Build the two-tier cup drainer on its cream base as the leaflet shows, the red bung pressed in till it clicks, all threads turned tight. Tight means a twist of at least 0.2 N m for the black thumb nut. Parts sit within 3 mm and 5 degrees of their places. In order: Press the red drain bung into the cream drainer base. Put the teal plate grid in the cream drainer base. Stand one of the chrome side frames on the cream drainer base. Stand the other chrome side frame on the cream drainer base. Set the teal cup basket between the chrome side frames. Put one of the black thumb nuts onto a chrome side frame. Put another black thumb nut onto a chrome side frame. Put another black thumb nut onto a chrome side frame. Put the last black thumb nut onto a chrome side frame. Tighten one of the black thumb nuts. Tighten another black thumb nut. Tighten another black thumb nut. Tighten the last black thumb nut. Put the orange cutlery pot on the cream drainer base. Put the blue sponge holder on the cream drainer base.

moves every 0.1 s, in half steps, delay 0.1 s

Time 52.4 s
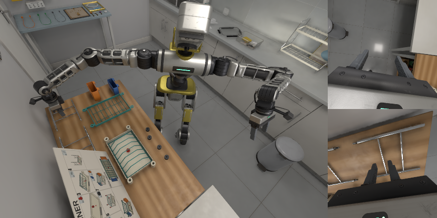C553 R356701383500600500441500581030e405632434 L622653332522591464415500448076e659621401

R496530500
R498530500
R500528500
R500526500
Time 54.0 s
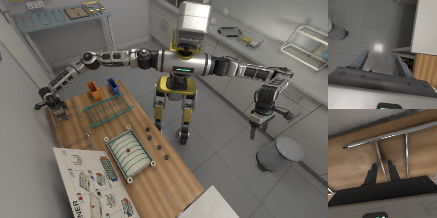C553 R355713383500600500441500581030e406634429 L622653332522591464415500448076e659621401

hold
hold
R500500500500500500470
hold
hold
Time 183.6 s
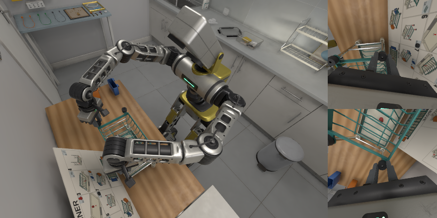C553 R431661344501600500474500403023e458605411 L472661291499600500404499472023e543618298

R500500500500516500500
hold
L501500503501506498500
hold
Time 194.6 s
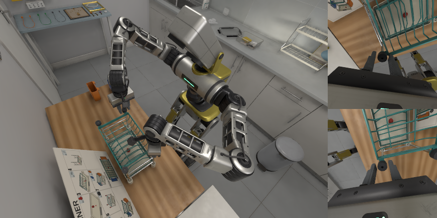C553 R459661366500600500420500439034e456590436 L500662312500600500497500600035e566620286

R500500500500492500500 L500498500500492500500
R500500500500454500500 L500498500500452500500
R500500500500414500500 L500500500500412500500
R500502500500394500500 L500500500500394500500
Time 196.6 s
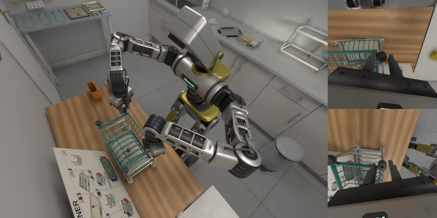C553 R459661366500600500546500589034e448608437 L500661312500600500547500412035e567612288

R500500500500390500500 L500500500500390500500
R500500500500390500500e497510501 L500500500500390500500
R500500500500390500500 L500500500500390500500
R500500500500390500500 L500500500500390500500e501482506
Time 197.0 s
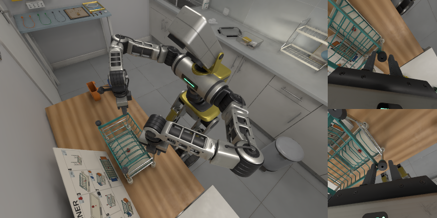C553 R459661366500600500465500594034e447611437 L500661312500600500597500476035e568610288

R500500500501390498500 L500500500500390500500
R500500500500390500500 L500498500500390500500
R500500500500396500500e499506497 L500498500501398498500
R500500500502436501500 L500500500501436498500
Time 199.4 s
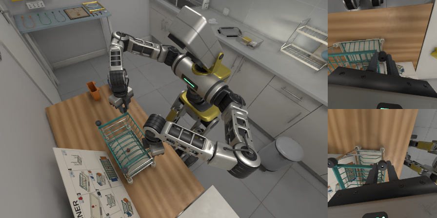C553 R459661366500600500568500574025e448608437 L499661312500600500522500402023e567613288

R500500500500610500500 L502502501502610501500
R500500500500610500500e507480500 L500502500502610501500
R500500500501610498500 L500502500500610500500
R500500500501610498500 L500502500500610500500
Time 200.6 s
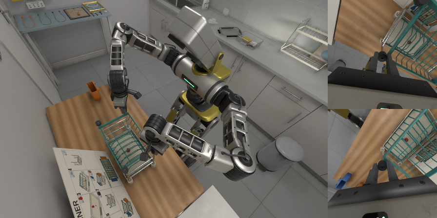C553 R459661366500600501479501402025e454595436 L500661312499600500432499574023e566620287

R500500500500610500500 L500502500500610500500e497500501
R500500500500604500500 L500502500500602500500
R500500500500564500500 L500502500500564500500
R500500500500522500500
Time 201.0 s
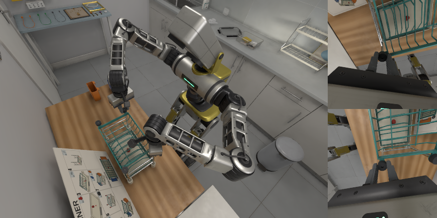C553 R459661366500600500423500437025e456592436 L500661312500600500492500600023e566620286

L500502500500504500500
hold
hold
R500500500500500500510 L500502500500498500512
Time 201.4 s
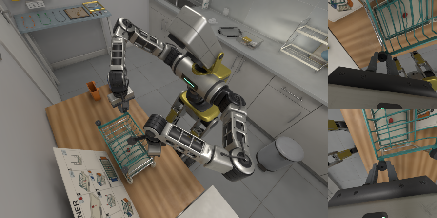C553 R459661366500600500420500440025e456591436 L500661312500600500497500600023e566620286

hold
hold
hold
R500500500500492500500 L500498500500492500500
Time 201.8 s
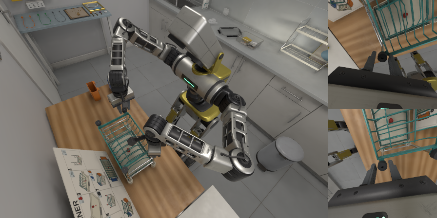C553 R459662366500600500420500440035e456591436 L500662312500600500496500600035e566620286

R500500500500454500500 L500498500500454500500
R500500500500412500500 L500500500500412500500
R500502500500394500500e489518502 L500500500500394500500
R500500500500390500500 L500500500500390500500
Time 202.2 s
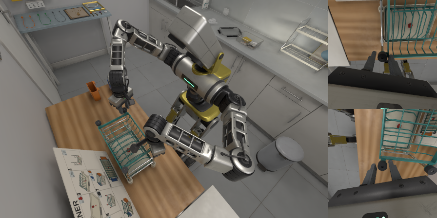C553 R459661366500600500454500411035e455594436 L500662312500600500453500588035e566620286

R502500501500390500500 L500500500500390500500
R500500500500390500500 L500500500500390500500e501486503
R500500500500390500500 L500498500500390500500
R500500500500390500500 L500498500500390500500
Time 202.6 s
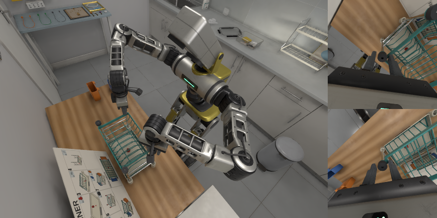C553 R459661366500600500535500406035e452598437 L500662312500600500403500525035e566618287

R500500500500390500500e493514500 L500500500500390500500
R500500500501390498500 L500502500500390500500
R500500500500390500500 L500500500500390500500
R500502500500390500500 L500500500500388500500
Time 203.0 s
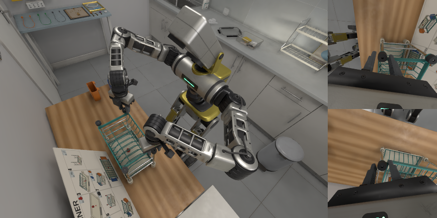C553 R459661366500600501593500464035e450602437 L500662312500600500417500445035e567616287

R500500500500390500500e496514499 L500500500500388500500e503486502
R500500500500390500500 L500500500500390500500
R500500500500390500500 L500498500500390500500
R500500500501390498500 L500498500500390500500
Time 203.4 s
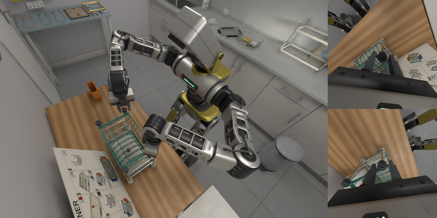C553 R459661366500600500589500545035e449606437 L500661312500600500486500401035e567614287

R500500500501390498500e497510498 L500500500500390500500
R500500500500390500500 L500500500500390500500
R500500500500390500500 L500500500500390500500e505482503
R500500500500390500500 L500500500500390500500
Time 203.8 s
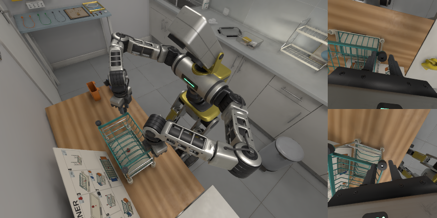C553 R459661366500600500526500596035e448609437 L500661312500600500564500423035e567612288

R500498500500390500500 L500500500500390500500
R500500500500390500500 L500500500500390500500
R500500500500390500500e498508499 L500500500500390500500
R500500500501390498500 L499500502500390500500
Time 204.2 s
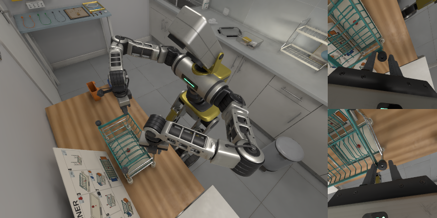C553 R459661366500600500446500584035e447613436 L500661312500600500600500497035e568609288

R500500500500390500500 L500500500500390500500
R500502500500396500500 L500500500501398498500e501482506
R500500500500436500500 L500498500500436500500
R500498500500478500500 L500498500500478500500
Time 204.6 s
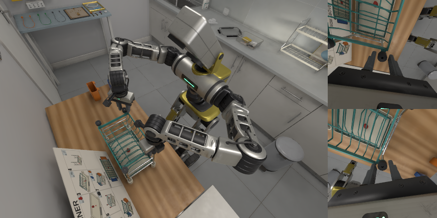C553 R459661366500600500403500523035e446615436 L499661312500600500574500567035e568606289

R500500500
hold
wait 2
R500500500500500500465 L500502500500500500465
hold
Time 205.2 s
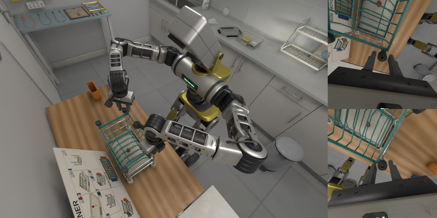C553 R459661366500600500402500519035e446615436 L500661312500600500572500570035e568606289

hold
hold
R501500498500526500500 L500500500500524500500
R501500498500570500500e503488499 L500500500500570500500
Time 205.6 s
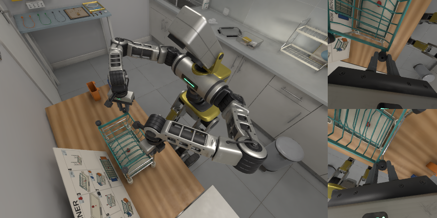C553 R459661366500600500402500519025e446615436 L499661312500600500572500570023e568606289

R501500498500600500500 L500500500500600500500
R500500500500608500500 L500500500500608500500
R500500500500610500500 L500500500500610500500
R500500500500610500500e504484501 L500500500500610500500
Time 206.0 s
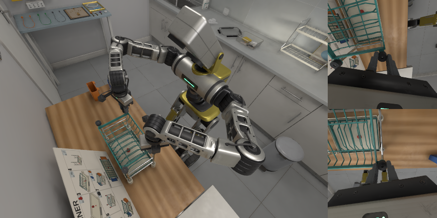C553 R459661366500600500434500575025e447613436 L500661312500600500599500512023e568608289

R500500500500610500500 L500500500500610500500
R500500500500610500500 L500500500500610500500e502508497
R500500500500610500500 L500500500500610500500
R500500500500610500500 L500500500500612500500
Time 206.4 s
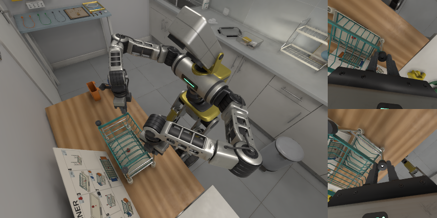C553 R459661366500600500511500599025e448610437 L500661312500600500575500434023e567611288

R500500500500610500500 L500500500502612501500
R500500500500610500500e507478500 L500500500502610501500
R500500500500610500500 L500500500500610500500
R500500500500612500500 L500500500502610501500e501506498
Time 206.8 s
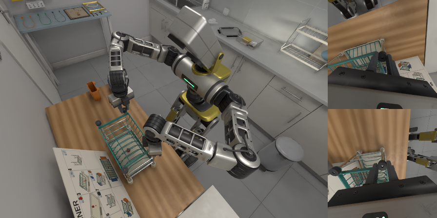C553 R459661366500600500581500558025e449607437 L500661312500600500501500400023e567614287

R500500500500612500500 L500500500502610501500
R500500500500610500500 L500500500500610500500
R500500500500610500500 L500500500500610500500
R500500500500610500500e508480498 L500500500500610500500
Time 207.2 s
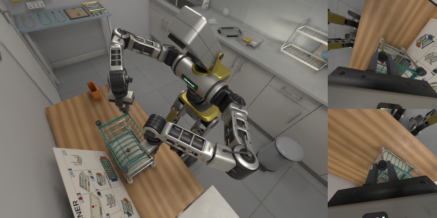C553 R459661366500600500598500478025e450604437 L500661312500600500427500432023e567616287

R500500500500610500500 L502500501500610500500
R500500500500610500500 L502500501500610500500e500502500
R500500500500610500500 L500500500500612500500
R500500500500610500500 L500500500500612500500
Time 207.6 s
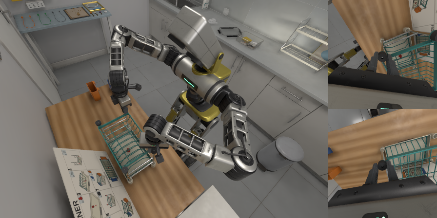C553 R459661366500600500549500413025e451600437 L500661312500600500400500509023e567618287

R500500500500610500500e511476498 L500502500500610500500
R500500500500610500500 L502502501500610500500
R501500498500610500500 L502502501500610500500
R501500498500610500500 L500502500500610500500
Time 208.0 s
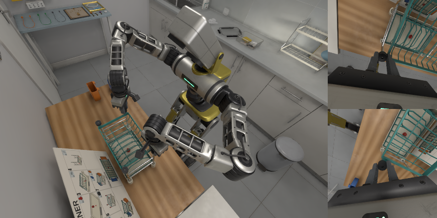C553 R459661366500600500468500405025e454595437 L500661312500600500440500580023e566619287

R500500500500586500500 L500502500500586500500
R500500500500542500500 L502502501500542500500
hold
hold
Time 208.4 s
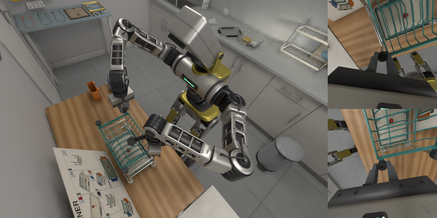C553 R459661366500600500420500440025e455592436 L499661312500600500496500600023e566621286

R501500498500500500510 L500500500500500500512
hold
hold
L500500500
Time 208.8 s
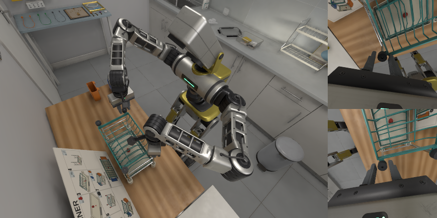C553 R459661365500600500420500440035e456592436 L500662312500600500497500600035e566621286

R499500502500492500500 L500500500500490500500
R500500500500452500500e497504501 L500500500500452500500e503490499
R500500500500412500500 L500500500500412500500
R500500500500394500500 L500500500500394500500
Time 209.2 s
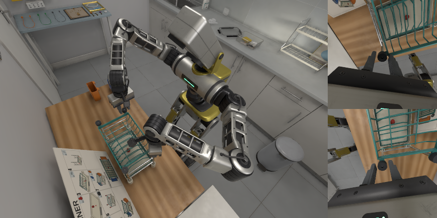C553 R459661365500600500430500428035e455592436 L500662312500600500481500598035e566620286

R500500500500390500500 L500500500500390500500
R500500500500390500500 L500500500500390500500
R500500500500390500500 L500500500502390501500e504490501
R500500500500390500500 L500500500502390501500
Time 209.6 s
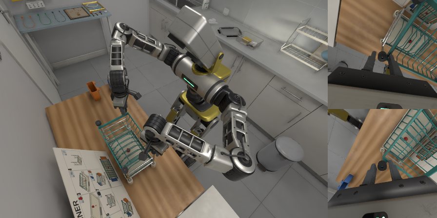C553 R459661365500600500505500400035e452598437 L500662312500600500415500553035e566619287

R500500500500390500500e494514501 L500498500500390500500
R500500500500390500500 L500500500500390500500
R500500500500390500500 L500500500500390500500e503484502
R500500500500390500500 L500500500500390500500
